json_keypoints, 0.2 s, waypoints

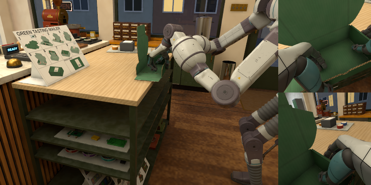R 760 -109 889, 61 28 -74, 51 -85 10, 32, tips 22 32 154, 30 84 155, 6 84 155. L 698 57 889, -18 -25 -95, -98 -2 19, 50, tips 22 -18 153, 30 -89 155, 7 -89 152. Base. Camera 469 1294 1240, 26 -88 -39, -96 -29 1
{"right": {"points": [686.5, -142.2, 978.5, 746.4, -86.9, 886.8, 773.0, -130.9, 892.2], "thumb": [21.8, 32.1, 153.7], "index": [29.8, 84.0, 154.7], "middle": [5.9, 84.2, 154.7]}, "left": {"points": [720.2, 87.6, 1003.0, 663.7, 56.8, 895.8, 732.6, 57.9, 882.2], "thumb": [22.4, -18.3, 153.3], "index": [29.6, -89.0, 154.8], "middle": [6.8, -88.7, 151.9]}, "base": [0.0, 0.0, 0.000]}

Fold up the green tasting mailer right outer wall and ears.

{"right": {"points": [695.6, -141.0, 1027.1, 748.8, -86.0, 931.1, 778.3, -127.5, 937.5], "thumb": [21.6, 32.2, 153.7], "index": [29.8, 83.7, 154.6], "middle": [5.6, 83.9, 153.8]}, "left": {"points": [719.9, 89.0, 994.6, 662.3, 57.4, 888.2, 731.0, 58.6, 873.8], "thumb": [21.3, -21.1, 153.1], "index": [29.6, -88.9, 154.8], "middle": [6.1, -93.8, 154.8]}, "base": [-0.1, 0.1, 0.000]}
